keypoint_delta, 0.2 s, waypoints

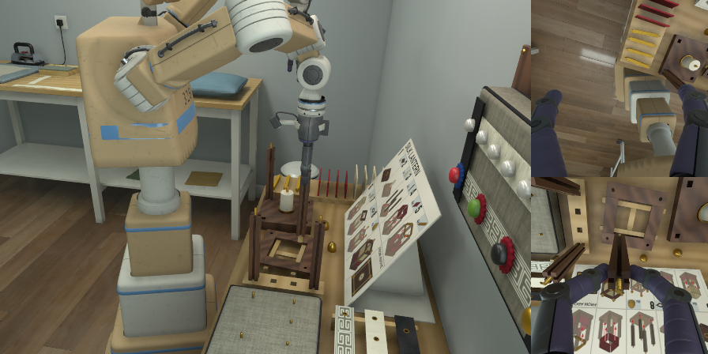R 106 419 883, 0 100 -1, 17 1 99, 16, tips 0 -17 145, 0 15 146. L 102 288 1371, 0 100 0, 15 0 -99, 126, tips 0 75 146, 0 -74 147. Base. Camera 668, 1 43 90, 100 -3 0

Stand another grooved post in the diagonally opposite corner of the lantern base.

R512501570503501517498501488t500514494i500479490 L499499500501501499501501499 B500500500
